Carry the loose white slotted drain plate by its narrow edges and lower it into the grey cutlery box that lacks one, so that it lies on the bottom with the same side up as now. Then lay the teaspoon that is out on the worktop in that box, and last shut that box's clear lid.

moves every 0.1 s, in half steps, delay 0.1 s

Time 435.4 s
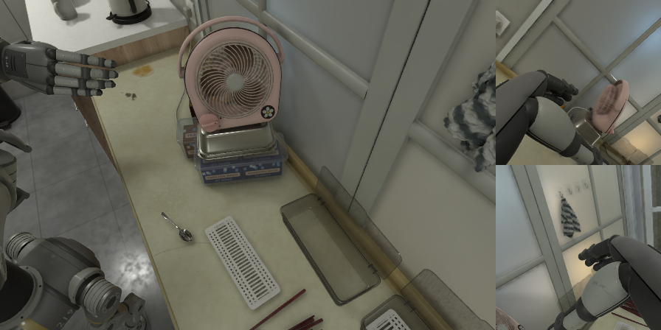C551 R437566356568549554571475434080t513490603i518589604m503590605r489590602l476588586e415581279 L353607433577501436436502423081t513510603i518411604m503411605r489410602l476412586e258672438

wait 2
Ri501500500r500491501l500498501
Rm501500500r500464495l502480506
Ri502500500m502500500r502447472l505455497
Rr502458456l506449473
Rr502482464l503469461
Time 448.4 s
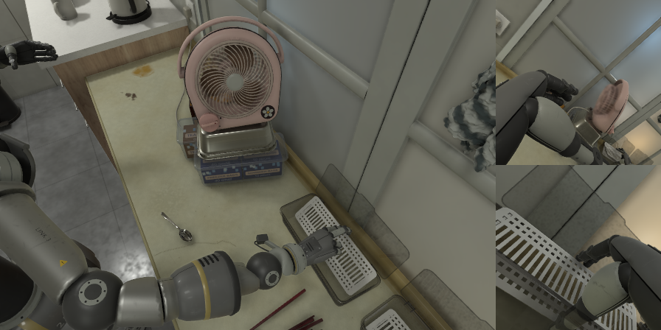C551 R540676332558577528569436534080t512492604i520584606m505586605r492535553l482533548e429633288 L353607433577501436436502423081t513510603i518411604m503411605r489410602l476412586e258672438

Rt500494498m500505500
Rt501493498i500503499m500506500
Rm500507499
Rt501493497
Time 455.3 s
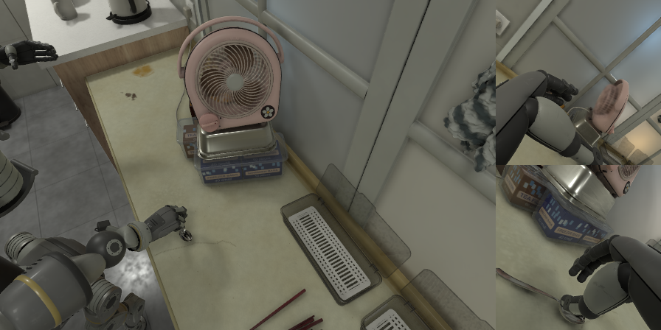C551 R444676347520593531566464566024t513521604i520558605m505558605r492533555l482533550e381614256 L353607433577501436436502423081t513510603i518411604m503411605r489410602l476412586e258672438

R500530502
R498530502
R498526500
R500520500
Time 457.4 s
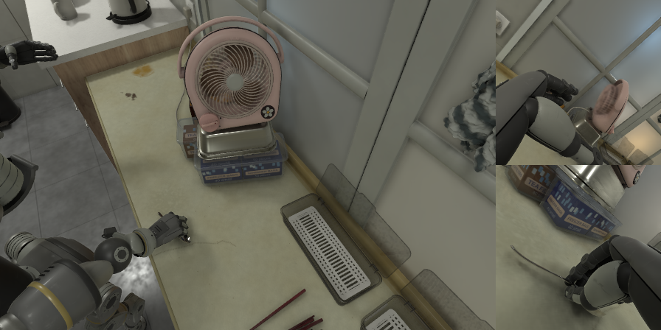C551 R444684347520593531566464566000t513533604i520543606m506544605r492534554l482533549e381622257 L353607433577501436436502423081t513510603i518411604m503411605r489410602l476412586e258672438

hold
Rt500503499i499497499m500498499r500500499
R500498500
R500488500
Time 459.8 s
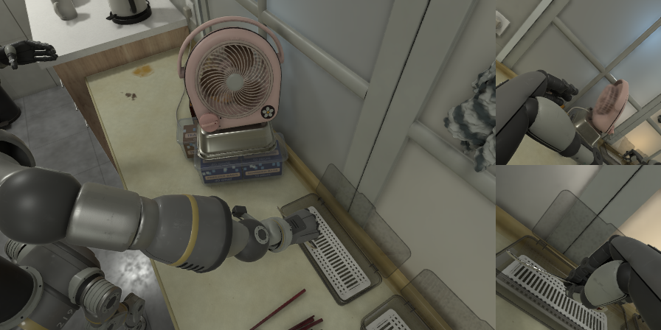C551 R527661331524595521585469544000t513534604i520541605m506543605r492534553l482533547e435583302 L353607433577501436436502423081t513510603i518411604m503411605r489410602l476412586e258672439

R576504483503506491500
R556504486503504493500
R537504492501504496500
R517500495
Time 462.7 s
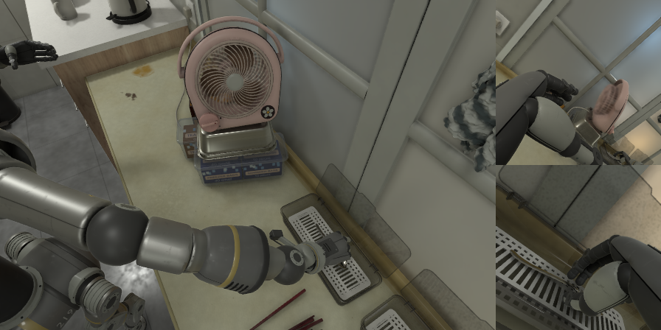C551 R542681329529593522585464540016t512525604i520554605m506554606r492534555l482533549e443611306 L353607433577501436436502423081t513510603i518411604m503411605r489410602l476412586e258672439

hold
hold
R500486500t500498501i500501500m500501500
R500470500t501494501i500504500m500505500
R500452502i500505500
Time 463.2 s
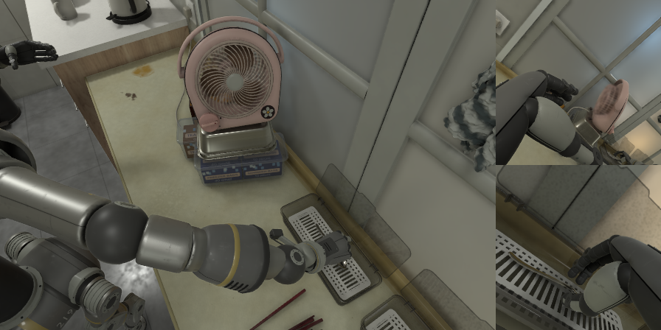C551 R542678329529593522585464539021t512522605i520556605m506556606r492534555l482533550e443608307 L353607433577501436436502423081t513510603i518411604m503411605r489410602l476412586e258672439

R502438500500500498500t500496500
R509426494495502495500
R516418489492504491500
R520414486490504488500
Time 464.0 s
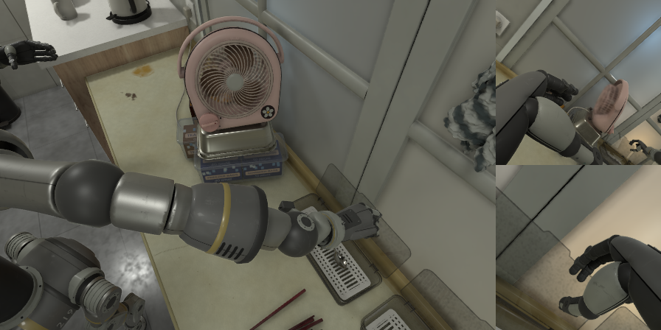C551 R552645325543590509581457539028t513518605i520560605m506559606r492534555l482533550e442589313 L353607433577501436436502423081t513510603i518411604m503411605r489410602l476412586e258672439

R549482524489506494500e525532550
R540496521491506495500
R526500512495504497500
R512502508
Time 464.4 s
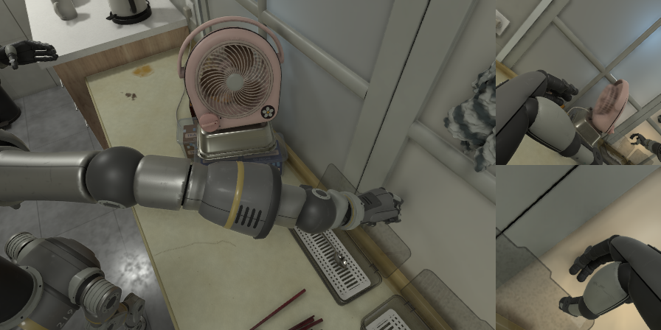C551 R560642329546589501581457539028t513518605i520560605m506559606r492534555l482533550e446596323 L353607433577501436436502423081t513510603i518411604m503411605r489410602l476412586e258672438

hold
hold
hold
R500514500
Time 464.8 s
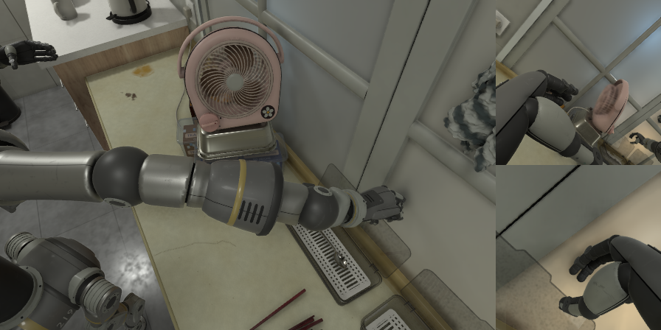C551 R561642329547589501581457539028t513518605i520560605m506559606r492534555l482533550e447596323 L353607433577501436436502423081t513510603i518411604m503411605r489410602l476412586e258672438

R500528498
R499538496
R497538496
R484526491502500500500
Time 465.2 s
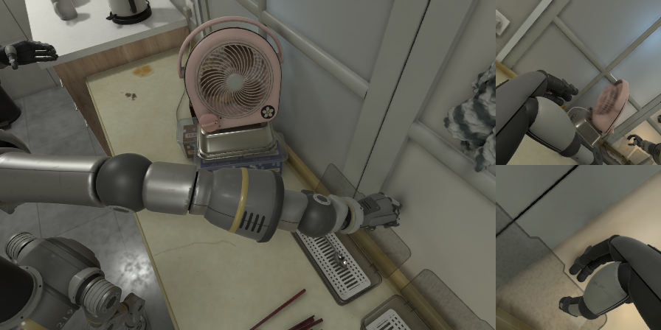C551 R560650329547588501581457539028t513518605i520560605m506559606r492534555l482533550e447600322 L353607433577501436436502423081t513510603i518411604m503411605r489410602l476412586e258672438

R471512483504498501500
R460504479507496503500e480464453
R453502476509494507500
R450502472512492508500
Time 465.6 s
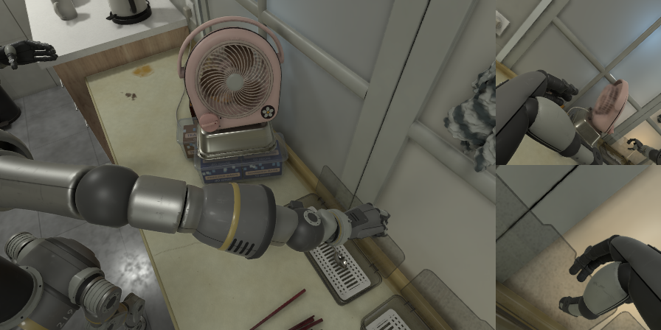C551 R551652324544590508581457539028t513518605i520560605m506559606r492534555l482533550e443593311 L353607433577501436436502423081t513510603i518411604m503411605r489410602l476412586e258672439

R452504470514490508500
R457516473514492508500
R464528480509494507500
R469540483505496505500
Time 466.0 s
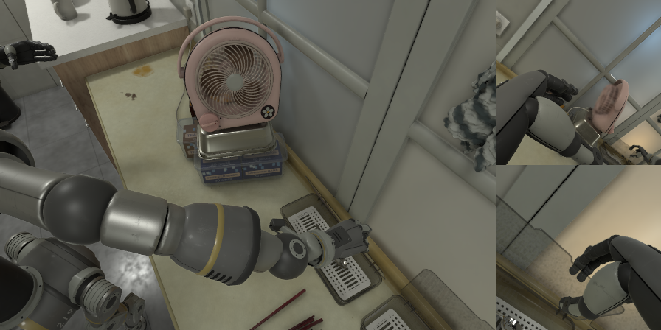C551 R542655320539591517581458540028t513518605i520560605m506559606r492534555l482533550e439590304 L353607433577501436436502423081t513510603i518411604m503411605r489410602l476412586e258672439

R473548486
R478550488500500502500
R480544489498500502500
R480532489
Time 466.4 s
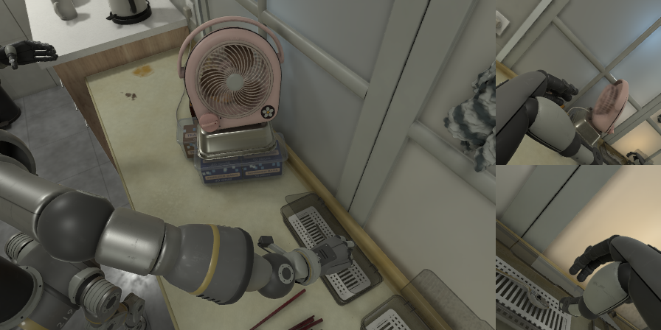C551 R537665317537591518582459541028t513518605i520560605m506559606r492534555l482533550e437593300 L353607433577501436436502423081t513510603i518411604m503411605r489410602l476412586e258672439

R478520490
R478514490
R480512489
R480512489
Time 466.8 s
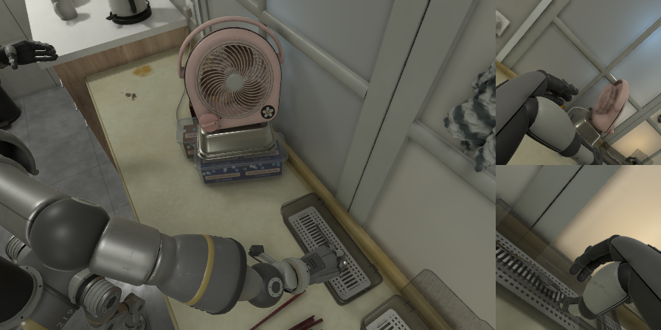C551 R532669314537591518582459541028t512518605i520560605m506559606r492534555l482533550e436593297 L353607433577501436436502423081t513510603i518411604m503411605r489410602l476412586e258672439

R480512489
R483514493
R491518495
R498520498
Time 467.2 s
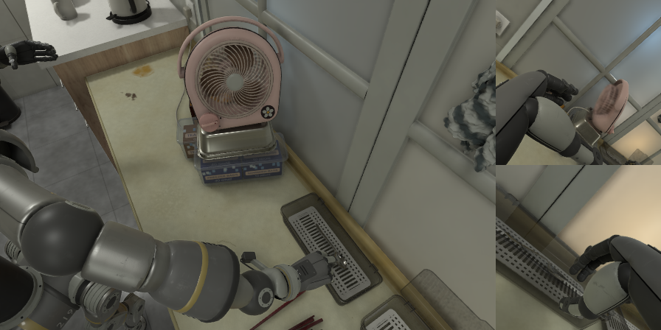C551 R529672313537591518581459541029t513518605i520560605m506560606r492534555l482533550e435593296 L353607433577501436436502423081t513510603i518411604m503411605r489410602l476412586e258672439

R498524500
R500526500m499499500
hold
R500520500499500504500
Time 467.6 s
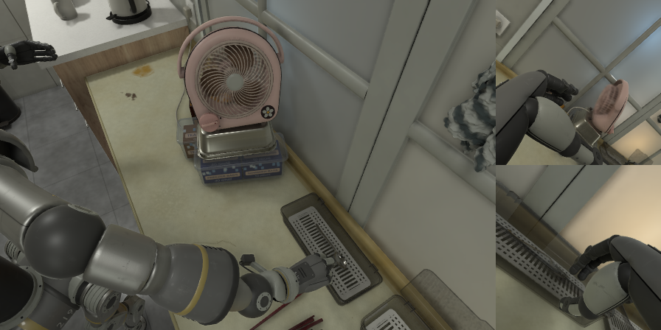C551 R529673313538590519581457541030t513518605i520560605m506561605r492534555l482533550e435594295 L352607433577500436436502423081t513510603i518411604m503411605r489410602l476412586e258672438

Rm499497501
Ri500499500
R500514502t500497500i500502500m499500501
R500502502t500494500i499507500m499505501
R500482502t500491500i499511500m499510501
R500458502t500489500i500511500m500514500
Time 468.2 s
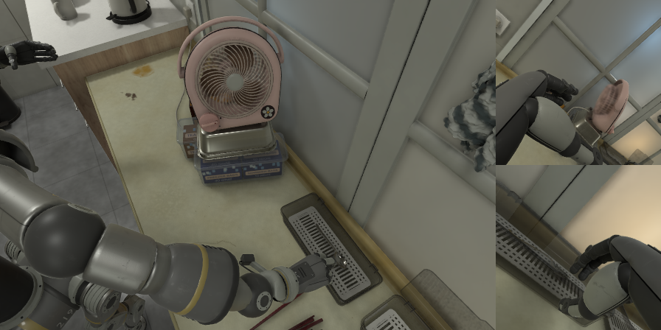C551 R529672313537591518582459541041t512513605i519567605m504566606r492534555l482533550e435592296 L353607433577501436436502423081t513510603i518411604m503411605r489410602l476412586e258672439

R500434500t500489500i500510500m501512500
R500422500t500488500i500510500m501510500
R500424500t500489500i500510500m500509500
R500432500t500489498i500510499m500510499
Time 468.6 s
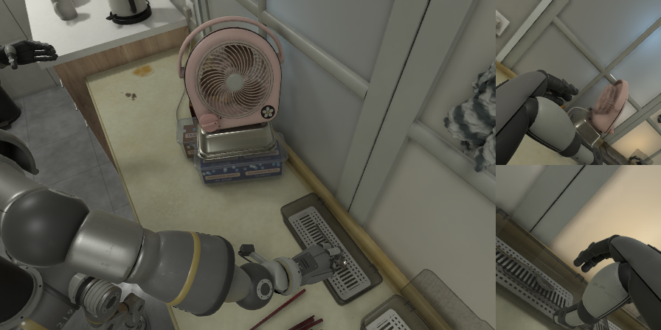C551 R529658313537591518582459541066t512500605i520579606m505579606r492534555l482533550e431581297 L353607433577501436436502423081t513510603i518411604m503411605r489410602l476412586e258672439

R500444500t500491498i500508499m500509499
R500462500i500505499
R500478502
hold
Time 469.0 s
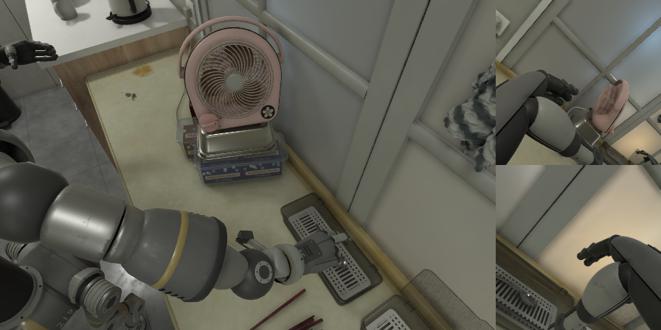C551 R529647313536591518582459541080t512490603i520589604m505589605r492534555l482533550e430575300 L353607433577501436436502423081t513510603i518411604m503411605r489410602l476412586e258672439

R500498500
hold
hold
hold
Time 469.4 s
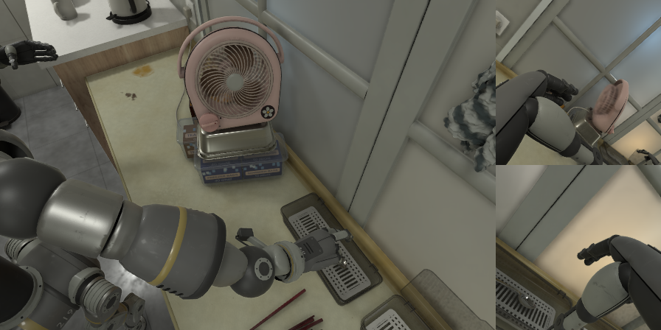C551 R529647313536591518582459541080t512489603i520589604m505590605r492534555l482533550e430575300 L353607433577501436436502423081t513510603i518411604m503411605r489410602l476412586e258672439

hold
hold
hold
hold
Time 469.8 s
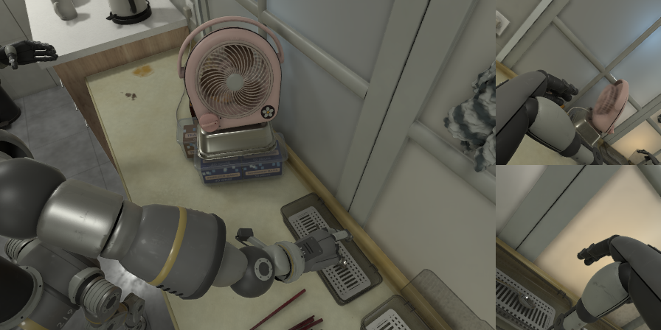C551 R529647313536591518582459541080t512489603i520589604m505590605r492534555l482533550e430575300 L353607433577501436436502423081t513510603i518411604m503411605r489410602l476412586e258672439

hold
hold
hold
hold
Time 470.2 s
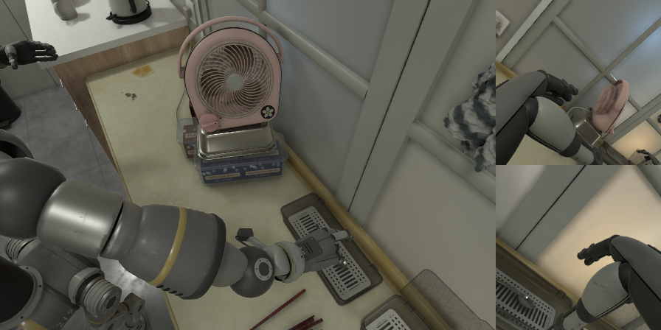C551 R529647313536591518582459541080t512489603i520589604m505590605r492534555l482533550e430575300 L353607433577501436436502423081t513510603i518411604m503411605r489410602l476412586e258672439

done
